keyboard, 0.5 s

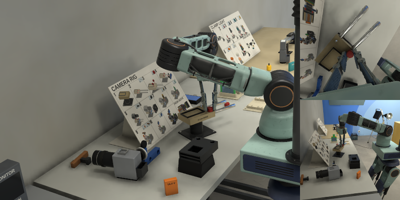R 179 746 1723, 0 100 0, 100 0 0, 23. Base. Camera 870, -4 38 93, 100 10 0

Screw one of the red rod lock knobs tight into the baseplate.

> e2 x23
